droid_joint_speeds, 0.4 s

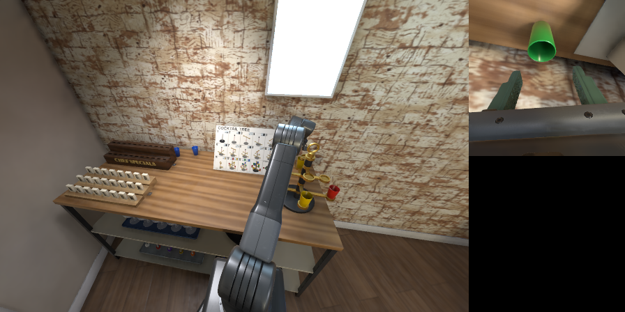R joints 16 69 25 15 66 -39, 841 -231 913, 39 14 -91, -34 94 0, 66. Torso joints 429. Base. Head 9 36. Camera -80 12 1487, 80 12 -58, 15 -99 0

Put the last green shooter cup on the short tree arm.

[0.01, 0.25, -0.35, 0.06, 0.15, -0.19, 0.40, 0.000, 0.000, 0.000, 0.000, 0.00, 0.00]
